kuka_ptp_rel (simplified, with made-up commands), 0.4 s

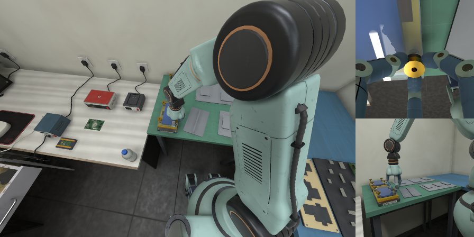R joints -30 25 116 -8 32 170, 365 219 888, 0 0 -100, -69 -72 0, 18, tips 0 -17 147, 15 9 146, -15 9 146. Torso joints 271. Base. Camera 39 210 1503, 49 0 -87, -1 -100 0

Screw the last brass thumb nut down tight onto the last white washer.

PTP_REL {A1 -0.03, A2 0.12, A3 -0.05, A4 0.07, A5 -0.11, A6 -30.32}
GRIP(25.1)
SET_thumb({thumb_x 0.0, thumb_y -13.6, thumb_z 4.3})
SET_index({index_x 14.0, index_y 9.4, index_z 6.1})
SET_middle({middle_x -12.4, middle_y 10.6, middle_z 6.1})
